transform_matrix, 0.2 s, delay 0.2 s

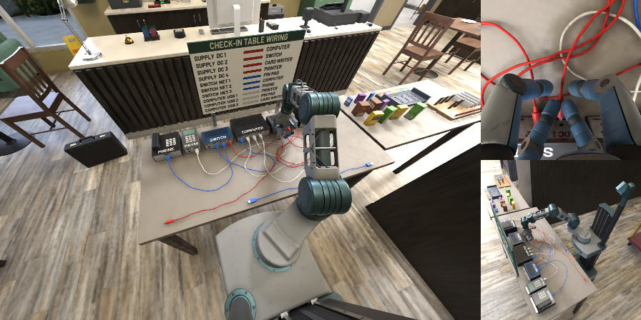R 587 -287 44, -5 0 -100, 70 71 -3, 23, tips 0 -28 158, 28 0 158, 0 13 159, -14 0 159. Base. Head -17 54. Camera 10 141 720, 56 -17 -81, -30 -95 0
matrix: -0.711 0.702 -0.047 0.587 0.702 0.712 0.002 -0.287 0.035 -0.031 -0.999 0.044; gripper: 0.023; thumb: 0.000 -0.028 0.158; index: 0.028 0.000 0.158; middle: 0.000 0.013 0.159; ring: -0.014 0.000 0.159
base: 0.000 0.000 0.000
head: -0.301 0.941

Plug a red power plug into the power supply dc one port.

matrix: -0.717 0.696 -0.048 0.596 0.697 0.718 0.002 -0.287 0.036 -0.032 -0.999 0.045; gripper: 0.008; thumb: 0.000 -0.028 0.157; middle: 0.000 0.001 0.153; ring: -0.003 0.000 0.154
head: -0.300 0.941
